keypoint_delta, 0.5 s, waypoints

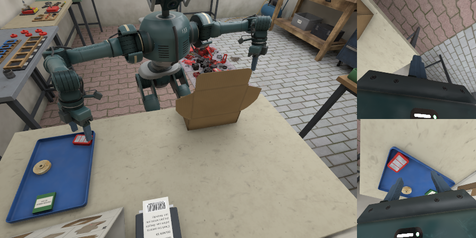R -357 505 398, -11 98 -17, 85 1 -53, 73. L 401 478 817, 8 98 -15, 62 7 78, 0. Base. Camera 618, 1 73 68, 100 -1 0

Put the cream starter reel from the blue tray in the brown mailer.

R359510430500500510488501494 L500500500503500503497500496 B500500500
